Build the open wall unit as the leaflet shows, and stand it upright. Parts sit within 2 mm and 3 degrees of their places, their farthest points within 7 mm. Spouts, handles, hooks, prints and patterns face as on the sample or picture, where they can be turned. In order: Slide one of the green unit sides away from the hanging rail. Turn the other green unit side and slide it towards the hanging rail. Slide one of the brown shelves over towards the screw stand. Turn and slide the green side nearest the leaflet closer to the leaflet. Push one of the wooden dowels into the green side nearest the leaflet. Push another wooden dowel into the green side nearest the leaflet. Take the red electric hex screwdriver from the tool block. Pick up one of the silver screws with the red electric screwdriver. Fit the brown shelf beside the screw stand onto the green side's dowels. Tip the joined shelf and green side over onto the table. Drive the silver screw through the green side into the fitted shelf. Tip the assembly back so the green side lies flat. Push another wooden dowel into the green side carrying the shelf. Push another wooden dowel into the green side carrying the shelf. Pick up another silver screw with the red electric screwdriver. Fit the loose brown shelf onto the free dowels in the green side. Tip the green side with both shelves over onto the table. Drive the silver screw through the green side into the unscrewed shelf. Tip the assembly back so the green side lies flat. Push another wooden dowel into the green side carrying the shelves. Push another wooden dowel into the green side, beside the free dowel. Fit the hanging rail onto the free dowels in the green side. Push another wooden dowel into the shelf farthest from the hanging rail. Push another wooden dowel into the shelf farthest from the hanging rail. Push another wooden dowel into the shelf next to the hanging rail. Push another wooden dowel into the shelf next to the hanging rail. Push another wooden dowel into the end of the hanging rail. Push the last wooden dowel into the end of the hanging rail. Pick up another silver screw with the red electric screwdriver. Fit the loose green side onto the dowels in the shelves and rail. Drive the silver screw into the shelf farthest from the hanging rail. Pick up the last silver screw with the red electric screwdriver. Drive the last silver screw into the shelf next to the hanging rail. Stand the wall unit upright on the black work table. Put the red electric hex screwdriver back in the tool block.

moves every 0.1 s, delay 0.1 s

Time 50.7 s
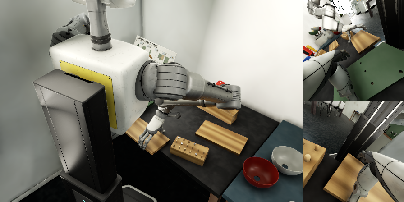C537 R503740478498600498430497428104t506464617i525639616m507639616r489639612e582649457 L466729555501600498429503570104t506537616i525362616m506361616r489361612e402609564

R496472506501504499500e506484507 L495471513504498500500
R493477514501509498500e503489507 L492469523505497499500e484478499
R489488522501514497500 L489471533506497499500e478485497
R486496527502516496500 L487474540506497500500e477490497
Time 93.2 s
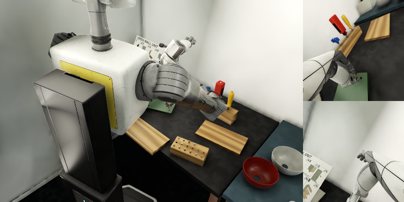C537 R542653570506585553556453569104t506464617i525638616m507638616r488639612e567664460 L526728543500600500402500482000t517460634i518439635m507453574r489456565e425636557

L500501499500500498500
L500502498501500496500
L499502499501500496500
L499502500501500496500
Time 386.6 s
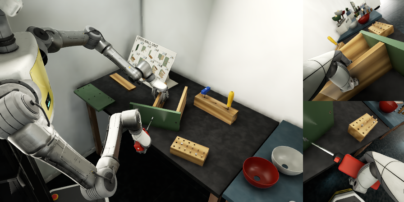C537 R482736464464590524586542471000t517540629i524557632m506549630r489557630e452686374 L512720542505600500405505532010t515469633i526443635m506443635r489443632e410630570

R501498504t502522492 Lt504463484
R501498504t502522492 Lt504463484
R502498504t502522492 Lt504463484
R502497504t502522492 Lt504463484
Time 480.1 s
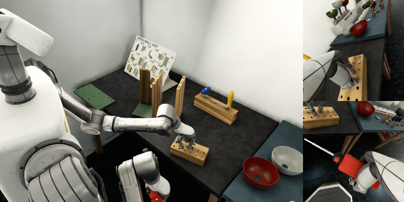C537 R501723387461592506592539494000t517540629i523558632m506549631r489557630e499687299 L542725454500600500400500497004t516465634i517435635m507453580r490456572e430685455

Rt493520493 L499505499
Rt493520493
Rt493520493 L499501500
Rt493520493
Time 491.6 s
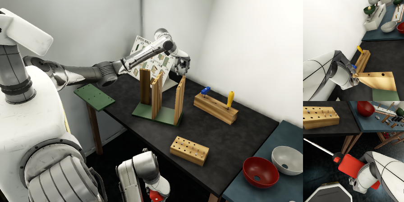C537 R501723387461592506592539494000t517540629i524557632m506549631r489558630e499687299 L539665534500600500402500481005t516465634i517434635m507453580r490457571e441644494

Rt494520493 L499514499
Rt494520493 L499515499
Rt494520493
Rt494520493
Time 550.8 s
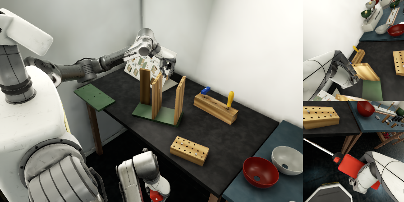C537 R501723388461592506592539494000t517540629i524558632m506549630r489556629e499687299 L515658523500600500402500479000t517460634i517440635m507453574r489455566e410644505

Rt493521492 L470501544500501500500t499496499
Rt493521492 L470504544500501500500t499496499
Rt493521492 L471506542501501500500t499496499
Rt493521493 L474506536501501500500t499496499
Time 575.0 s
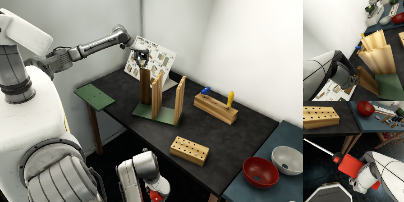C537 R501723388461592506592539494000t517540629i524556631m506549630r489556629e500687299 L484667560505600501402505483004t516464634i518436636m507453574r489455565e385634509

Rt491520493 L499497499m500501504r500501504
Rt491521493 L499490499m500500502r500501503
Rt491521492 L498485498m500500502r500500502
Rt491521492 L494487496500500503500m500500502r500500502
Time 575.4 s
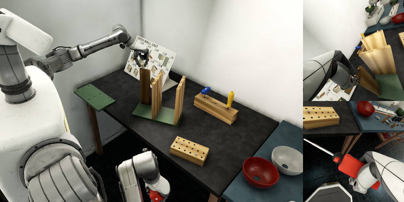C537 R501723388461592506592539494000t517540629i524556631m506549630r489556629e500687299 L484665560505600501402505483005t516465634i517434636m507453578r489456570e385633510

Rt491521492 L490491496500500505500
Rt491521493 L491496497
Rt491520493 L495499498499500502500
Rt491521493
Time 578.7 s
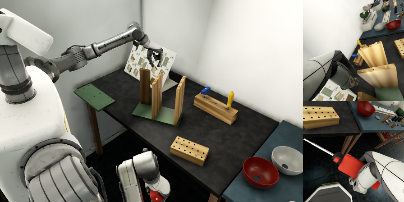C537 R501723388461592506592539494000t517541629i524556631m506549630r489556629e500687299 L506662551504600498400503493005t516465634i517434635m507453580r489456571e405633510

Rt491521493 L520498491501502498500
Rt491521492 L511498494
Rt491521492 L504499497
Rt491521492
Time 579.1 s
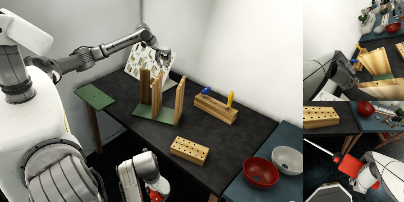C537 R501723388462592506592539494000t517540629i524556631m506549630r489556629e499687299 L516662548506600498400506497005t516465634i517434635m507453580r489456571e413633509

Rt491521493
Rt491520493
Rt491521492 B498503503
Rt491521492 B493512509
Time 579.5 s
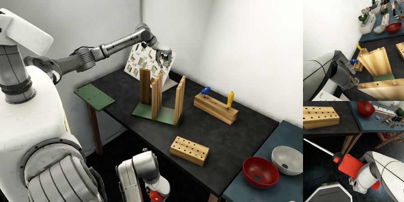C537 R501723388461592506592539494000t517540629i524556631m506549630r489556629e499687299 L516662548506600498400506497005t516465634i517434635m507453580r489456571e413633509

Rt491521492 B487524518
Rt491520493 B481535526
Rt491520493 L492500504499500499500 B475543533
Rt491520493 L495500502 B471549538
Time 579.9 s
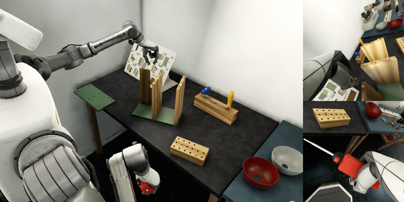C537 R488723399461592504592539500000t517540629i524556631m506549630r489556629e493687309 L493662560506600499401505491005t516465634i517434635m507453580r489456571e396633514

Rt491521493 B469553541
Rt491521492 B469553541
Rt491521492 B471550539
Rt491521492 B474544536
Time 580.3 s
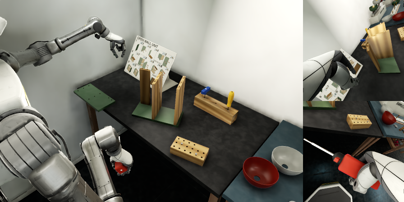C537 R457723421461592499592539511000t517540629i524556631m506549630r489556629e475687331 L442662582506600499403506478005t516465634i517434635m507453580r489456571e354633523

Rt491521493 B478537530
Rt491520493 B484527521
Rt491521493 B491516512
Rt491521492
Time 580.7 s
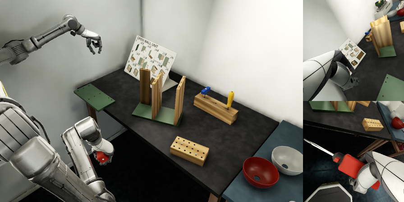C537 R437723433462592496590538518000t517540629i524556631m506549630r489556629e460687346 L409662591507600499405506471005t516465634i517434635m507453580r489456571e323633527

Rt491521492
Rt491521492
Rt491521493
Rt491520493
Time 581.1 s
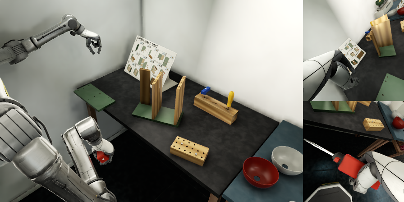C537 R438724433461592496590539519000t517541629i524556631m506549630r489556629e459687347 L410662591506600499405506471005t516465634i517434635m507453580r489456571e321633527

Rt491521493
Rt491521492
Rt491521492
Rt491521492
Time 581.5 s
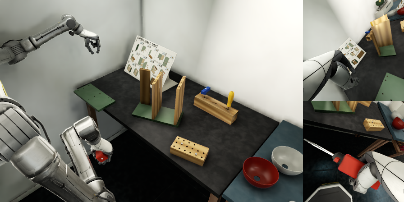C537 R437723433461592496590539519000t517540629i524556631m506549630r489556629e459687348 L408662592506600499405506470005t516465634i517434635m507453580r489456571e320633527

Rt491521493
R502498500500499499500t491520493
R510496503500497497500t491521493
R521495506499495494500t491521492
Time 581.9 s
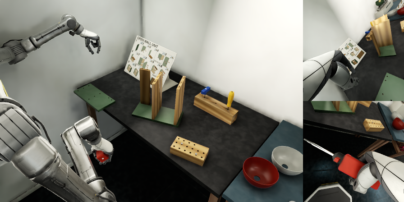C537 R438723433462592495590538520000t517540629i524556631m506549630r489556629e459687348 L409662592506600499405506470005t516465634i517434635m507453580r489456571e320633527

R531493509498492492500t491521492
R538492512498489490500t491521492
R544491515498488488500t491521493e533477515
R547490515497488487500t491520493e534474515
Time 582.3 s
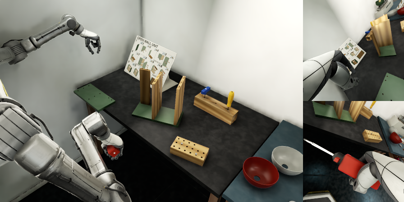C537 R453721438476596488591527531000t517540629i524556631m506549630r489556629e468682352 L409662592506600499405506470005t516465634i517434635m507453580r489456571e320633527

R548489513497487487500t491521493e531474512
R549488511497487487500t491521492e529474508
R549486508497488487500t491521492e527473505
R549485504497489487500t491521492e525473502
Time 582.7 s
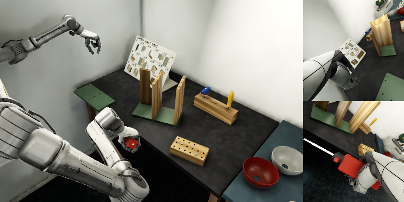C537 R475717445498598479587511548000t517540629i524556631m506549630r489556629e482671358 L409662592506600499405506470005t516465634i517434635m507453580r489456571e320633527

R549484501496489488500t491521493
R548484498495489488500t491520493
R548482496495490488500t491521493
R548481493495491488500t491521492
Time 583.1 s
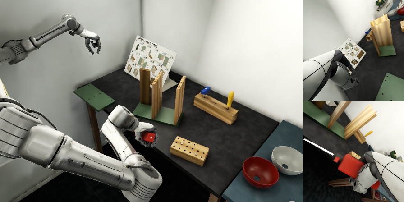C537 R498710445520594474579500561000t517540629i524556631m506549630r489556629e492659358 L409662592506600499405506470005t516465634i517434635m507453580r489456571e320633527

R547481491496491489500t491521492e517472490
R546481489495492489500t491520493r501498499e516472489
R546479488494492488500t491519493e514474489
R545479488494492488500t491519493e511477490
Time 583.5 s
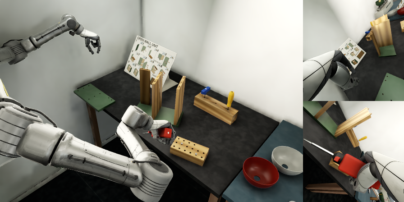C537 R522701441543585469568492573000t518542628i524556631m506550630r490556629e501644352 L409662591506600499405506470005t516465634i517434635m507453580r489456571e320633527

R544479490493492488500t491519493r499500500e510477493
R541479494492492487500t491519493
R535480498492492486500t491519493
R529482503491493486500t491519493r500498500
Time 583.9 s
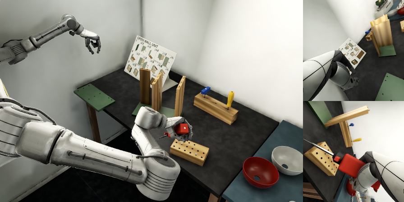C537 R540693439560572466558489581000t518542628i524556631m506550630r489556629e504637350 L409662591506600499405506470005t516465634i517434635m507453580r489456571e320633527

R523484507491493485500t491519493r501498499
R516486512491494485500t491519493
R509487516490495486500t491519493
R504489520490495486500t491519493r500500501
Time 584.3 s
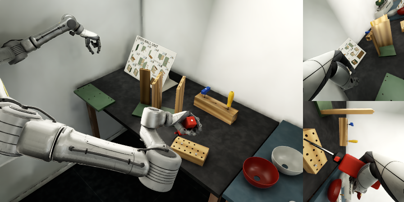C537 R550686443578551464548489587000t518542628i524556631m506550630r490555629e505634354 L409662591506600499405506470005t516465634i517434635m507453580r489456571e320633527

R500490522490495486500t491519493r500501501e498502531
R498491522490496486500t491519493r500499500e498499531
R498491521491496487500t491519493e497500529
R498494518492496489500t491519493e495504524
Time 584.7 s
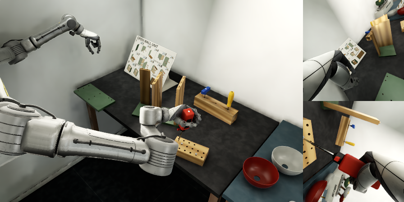C537 R551681453589527463540493592000t518542628i524556631m506550630r490557630e505635366 L409662592506600499405506470005t516465634i517434635m507453580r489456571e320633527

R499500513494497492500t491519493e495505519
R499505507496498495500t491519493
R500508503t491519493
R500508500500500500500t491519493
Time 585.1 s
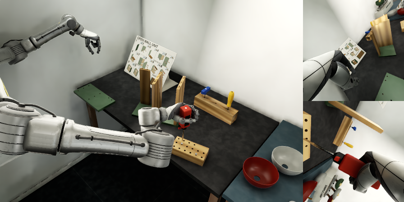C537 R551682459593513465536497593000t518542628i524556631m506550630r490556629e503636374 L409662592506600499405506470005t516465634i517434635m507453580r489456571e320633527

R499507498t491519493
R499504498t491518493
Rt491518493
Rt491518493
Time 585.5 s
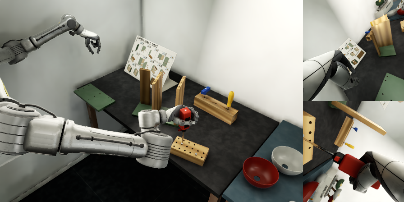C537 R551685459593513465536497593000t518542628i524556631m506550630r490556629e501639375 L409662592506600499405506470005t516465634i517434635m507453580r489456571e320633527

Rt491518494r500498499
Rt491518494
Rt491518494
Rt491519493
R500498498t491519493r500499500
Rt491519493
Rt491518493
Rt491518493
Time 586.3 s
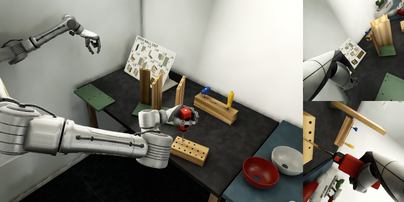C537 R551685459593513465536497593000t518542628i524556631m506550630r490556629e501638375 L409662592506600499405506470005t516465634i517434635m507453580r489456571e320633527

Rt491518494
Rt491518494
Rt491518494
Rt491519493
Rt491519493
Rt491519493
Rt491518493
Rt491518493
Rt491518494
R499500500501500501500t491518494
R499503501501500502500t491518494
R499504501t491518493
R499503500t491518493
R500502499t491518493
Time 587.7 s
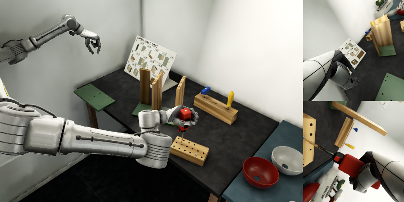C537 R551687459592515465536497593000t518542628i524556631m506550630r490556629e501639375 L409662592506600499405506470005t516465634i517434635m507453580r489456571e320633527

R500501499t491518494r499498499
R499500499t491517494
R498500499t491518494r500498499
Rt491518494
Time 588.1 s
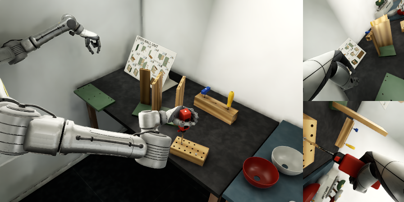C537 R551687460592515465536497593000t518542628i524556631m506550630r489556629e501640376 L409662591506600499405506470005t516465634i517434635m507453580r489456571e320633527

R499500497t491518494
R500500497t491518493r500499500
R502500498t491519493
R502500499t491518493
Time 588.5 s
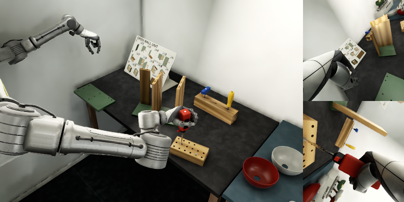C537 R550688459592515465536497593000t518542629i524556631m506550630r489556629e501640375 L409662592506600499405506470005t516465634i517434635m507453580r489456571e320633527

R501500500t491518494
R499501500t491518494
R498503499t491518494
R499504498t491518493
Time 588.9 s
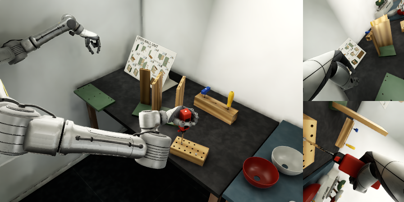C537 R551688460592515465536497593000t518542629i524556631m506550630r489556629e501640375 L409662592506600499405506470005t516465634i517434635m507453580r489456571e320633527

Rt491518493
R500502498t491518493
Rt491518494
R500499498t491517494r500498499
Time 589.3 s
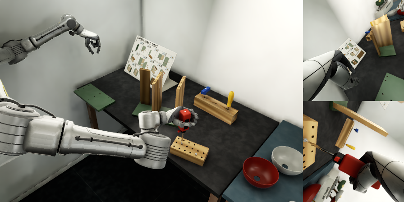C537 R551688460592516465536497593000t518542628i524556631m506550630r489556629e500640376 L409662592506600499405506470005t516465634i517434635m507453580r489456571e320633527

R500496498t491517494
R500492499t491518494
R500488499t491518494r500499500
R499484498t491518494
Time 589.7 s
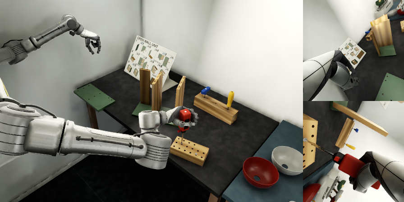C537 R551687460592515465536497593000t518542628i524556631m506550630r489555629e501640375 L409662592506600499405506470005t516465634i517434635m507453580r489456571e320633527

R499481498t491518493
R499479499t491518493e505488501
R500478499t491518493e505487501
R500481499t491517494e503491501
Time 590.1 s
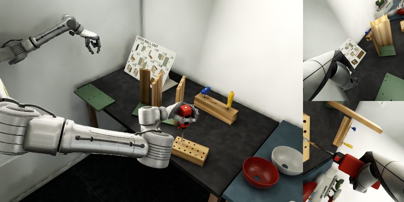C537 R551680459593515465536497593000t518542628i524556631m506550630r489556629e503636374 L409662591506600499405506470005t516465634i517434635m507453580r489456571e320633527

R500485499t491517494e502494501
R500491498t491517494e501497502
Rt491517494
Rt491517494
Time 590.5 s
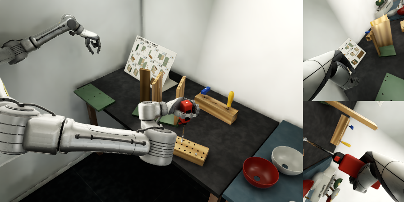C537 R551674459592515465536497593000t518542628i524556631m506550630r489556629e504633373 L409662592506600499405506470005t516465634i517434635m507453580r489456571e320633527

R499499499t491518494
Rt491518494
Rt491518494
Rt491518494 Li500499501m500500501
Rt491518493 Lt499508502i500489503m499499506r500501503
Rt491518493 Lt496523503i500475503m498494529r499503520
Rt491518494 Lt494534501i503466500m497467549r498480549
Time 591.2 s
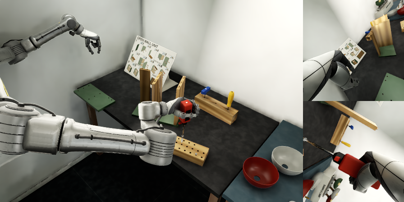C537 R551674459592515465536497593000t518542628i524556631m506550630r489556629e504633373 L409662592506600499405506470014t515470635i517426638m507453585r489457574e320633527

Rt490517494 Lt495535497i507467496m496445543r498443554
Rt491517494 Lt497523496m500451522r499432534
Rt491518494 Li505491498m503472504r501454508
Rt491518494 Lm503484500r501481498
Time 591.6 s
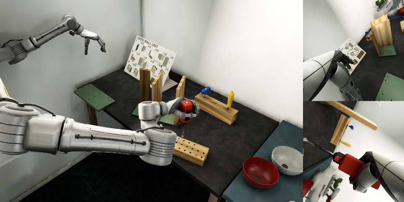C537 R551674459592515465536497593000t518542628i524556631m506550630r489556629e504633373 L409662592506600499405506470098t509508634i523389635m504399635r487398633e320633527

Rt491518494 Lr501494499
Rt491518493 L499500497501501500500t500497501i500505501m501506501r501502500
Rt491518493 L500503495503503501500t501494501i500508501m501513501r500507500
Rt491518494 L500506492506505502500t501491501i500510500m500512500r500510500
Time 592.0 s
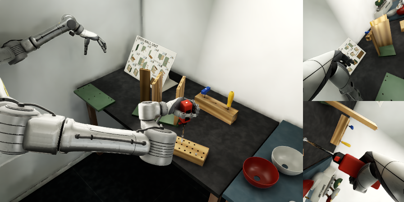C537 R551674459592515465536497593000t518542628i524556631m506550630r489556629e504633373 L409663591506600500404506472100t509508634i525391636m506394636r489390632e319633527

Rt490517494 L500510487509507502500t502490500i500509500m500509500r500510500
Rt490517494 L500513485511509503500t502491500i500509500m500508500r500510500
Rt491518494 L501515483512511504500t501491500i500510500m500510500r500510500
Rt491518494 L501517482513512504500t501491500i500510500m500510500r500510500
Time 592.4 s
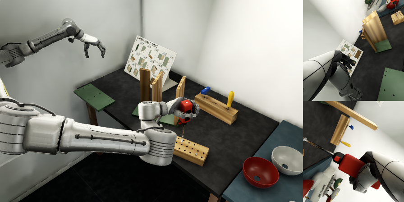C537 R551674459592515465536497593000t518542628i524556631m506550630r489556629e504633373 L409668587502599514401505484074t511496634i524404636m506407636r489404632e316637525

Rt491518494 L501518482513513504500t502491500i500510500r500511500
Rt491518494 L500518482513513504500t501491500i500510500m500506500r500510500
Rt491518493 L499519481514512504500t502491500i500504500r500505500
Rt491518493 L499519481514512503500t500497500i500504500m500503500r500503500
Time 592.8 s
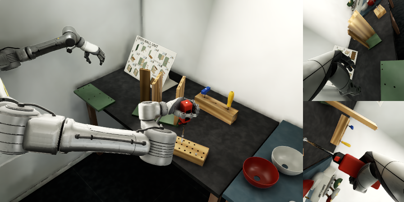C537 R551674459592515465536497593000t518542629i524556631m506550630r489556629e504633373 L410676580500594534400499504051t513484634i524417636m506417636r489417632e311641522

Rt491518494 L499520480513512504500t501497500
Rt490517494 L498520480513512505500i500503499m500502499
Rt490517494 L497521479513512505500i500500499m500500499
Rt491518494 L495522479513512504500t500498500
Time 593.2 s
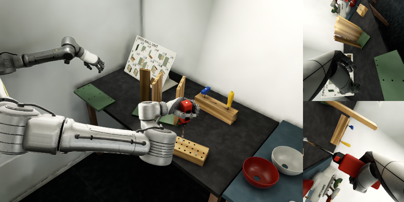C537 R551674459592515465536497593000t518542628i524556631m506550630r489556629e504633373 L409685573502585552403490521044t513480634i524420635m506420635r489418632e306646518

Rt491518494 L494523478513512504500t500499500
Rt491518494 L493524476514512505500
R499498499t491518494 L492525475514512506500
Rt491518494 L491526475513512506500
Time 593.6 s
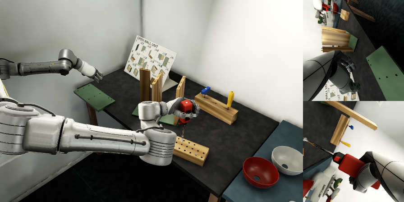C537 R551674459592515465536497593000t518542629i524556631m506550630r489556629e504633373 L407695564507573568409477535044t514479634i524419635m506419635r489419632e300652513

Rt491518493 L489527474513512506500
Rt491518493 L488528474514512506500
Rt491518494 L488527475513511506500
Rt490517494 L488526478513511506500
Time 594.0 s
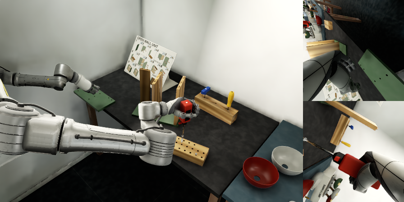C537 R551674459592515465536497593000t518542628i524556631m506550630r489556629e504633373 L402708552515557581421458544044t514479634i524419635m506419635r489419632e292659504

Rt490517494 L489524482513511507500
Rt491518494 L490522486513511507500
Rt490518494 L491520489513511507500
Rt490518494 L490519492513511508500
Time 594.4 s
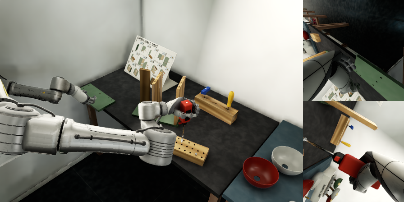C537 R551674459592515465536497593000t518542629i524556631m506550630r489556629e504633373 L399718546524543587434441547044t514479634i524419635m506419635r489419632e289663499

Rt491518494 L491518495513511508500
Rt491518494 L492517497513511508500
Rt491518493 L492515499513511508500
Rt491518493 L492514501513511508500
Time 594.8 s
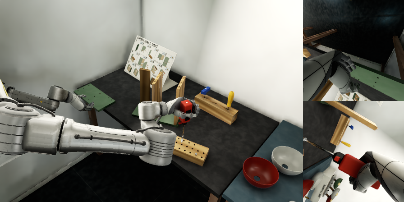C537 R551674459592515465536497593000t518542629i524556631m506550630r489556629e504633373 L396724545533530589448427544044t514479634i524419635m506419635r489419632e288664497

Rt491518494 L493513503513510508500
Rt490517494 L494513504513510509500
Rt490517494 L494511506513511509500
Rt490518494 L494511507513511508500
